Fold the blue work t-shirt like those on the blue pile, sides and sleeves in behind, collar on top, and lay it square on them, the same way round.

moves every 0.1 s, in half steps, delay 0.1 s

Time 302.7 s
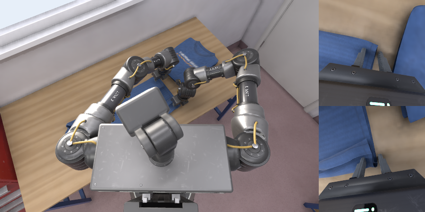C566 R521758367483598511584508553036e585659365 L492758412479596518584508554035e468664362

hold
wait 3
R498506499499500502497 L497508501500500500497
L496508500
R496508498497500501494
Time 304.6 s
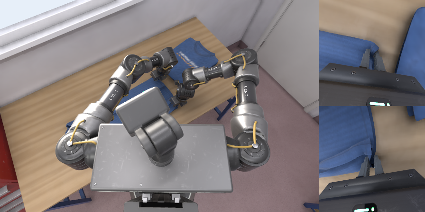C566 R519758366483598510584509553013e584660365 L490758411478596518584509554013e465663363

R496508498500500500493 L496506498500502500493
L496508498
R500506500
hold
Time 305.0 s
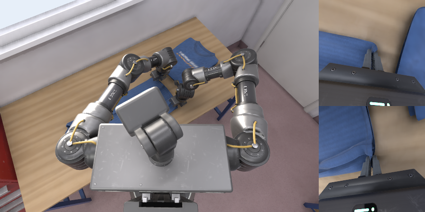C566 R518758365482598511584509553006e583660365 L489758411478596518584509553005e464663364

L498508499498500499490
R500508500
hold
L498508499500500500500
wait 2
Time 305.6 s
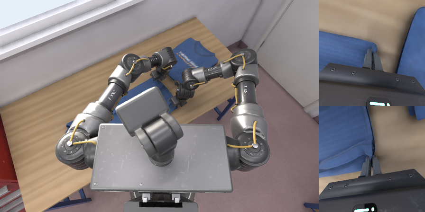C566 R518758365482598511584509553006e583660365 L489758411479596518584508553004e464663364

R499500502
hold
R499502502
hold
hold
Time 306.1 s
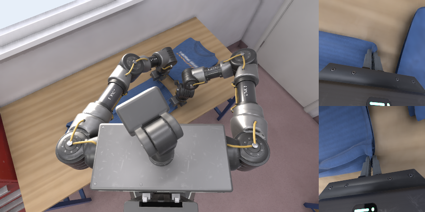C566 R518758365483598511584509553006e583660365 L489758411479596518584508553004e464662364

R499500502
hold
hold
R500502500
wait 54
L498502499
R500498500498500499500 L496498498498500499500
R498490499 L496488498
R496478498496500500500 L496478498499500497500
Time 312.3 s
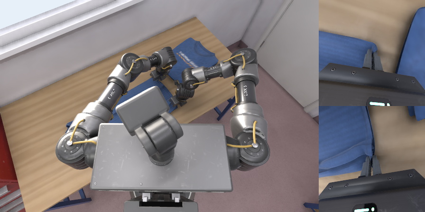C566 R518757365483598510584509553006e583659366 L489757411479596517584509553004e462662365

R495466496 L497468496497500496500
R494458495495500502500 L493458497497500496500
R490452493493498501500 L492450494497500496500
R489446490490498502500 L490444493495500496500
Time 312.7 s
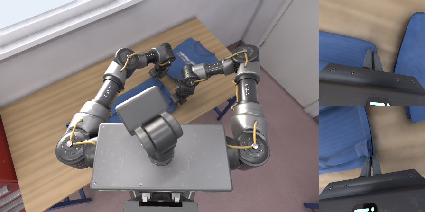C566 R517751365482598507584512552006e583655366 L488751410481597516584508553004e459657366

R487440489490498502500 L486442491496500494500e462440515
R486438489490500502500 L483440489496500494500e457438510
R482438487491500500500 L482438487499502493500e444440510
R478438485491500500500 L480436486500502491500e438442508
